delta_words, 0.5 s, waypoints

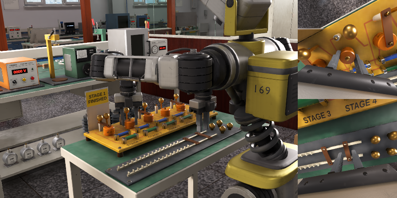R 198 442 1153, 0 100 0, 74 0 67, 28. L -94 433 1220, 0 100 0, 100 0 8, 42. Base. Camera 483, -1 27 96, 100 3 0

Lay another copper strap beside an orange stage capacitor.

R left 1 down 21 near 1 tipaway 0 L right 0 cw 1 close 9 B500500500
